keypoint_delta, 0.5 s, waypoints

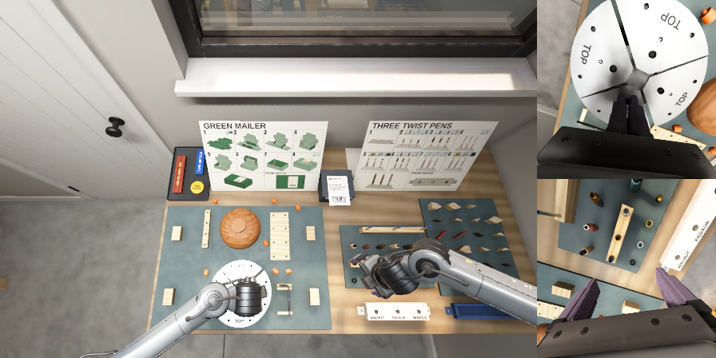R 299 823 3, 0 100 0, 51 0 -86, 94. L -51 876 -50, 0 100 0, -25 0 97, 8. Base. Head 0 69. Camera 1813, 0 93 36, 100 0 0

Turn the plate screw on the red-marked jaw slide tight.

R500500500 L500500501522500484478500513
